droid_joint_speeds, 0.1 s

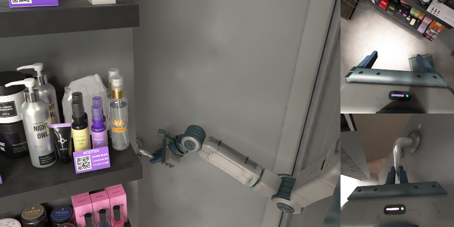R joints 18 28 99 21 -69 -26, 683 -433 946, 73 -9 -68, 31 -84 44, 11. L joints 6 120 134 -78 54 26, 437 379 1218, 41 -6 -91, -32 -94 -9, 110. Torso joints 788. Camera 261 480 1688, 32 -82 -48, -92 -38 2

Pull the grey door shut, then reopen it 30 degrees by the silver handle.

[0.63, -0.03, -0.76, -0.38, -0.42, -0.25, 1.00, 0.00, 0.01, 0.01, 0.00, 0.00, 0.01, 0.00, 0.000]
